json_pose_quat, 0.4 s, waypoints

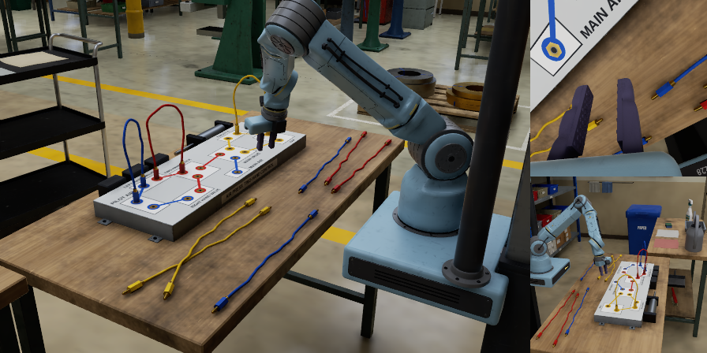R 531 -87 126, 19 -11 -98, -50 -86 0, 26. Base. Camera -180 1164 685, 46 -79 -42, -86 -50 1
{"arm": {"position": [0.531, -0.087, 0.126], "rotation": [0.029, 0.960, -0.258, 0.106], "gripper": 0.026}, "base": [0.000, 0.000, 0.000]}

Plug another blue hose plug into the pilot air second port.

{"arm": {"position": [0.474, -0.108, 0.113], "rotation": [0.004, 0.895, -0.446, 0.009]}}
